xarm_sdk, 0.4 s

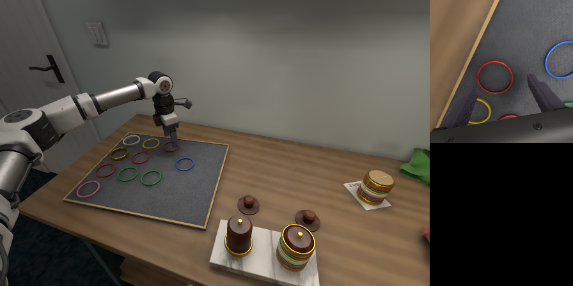R 850 66 59, 0 -1 -100, -64 -77 1, 79. Base. Camera 285 -335 538, 75 29 -60, 34 -94 -2
arm.set_servo_cartesian([850.3, 65.5, 58.6, 179.7, -0.4, -39.9])
arm.set_gripper_position(608)
base.move(0.0, 0.0, 0.0)

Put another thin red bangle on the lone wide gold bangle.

arm.set_servo_cartesian([858.9, 73.8, 56.0, 180.2, -0.1, -40.1])
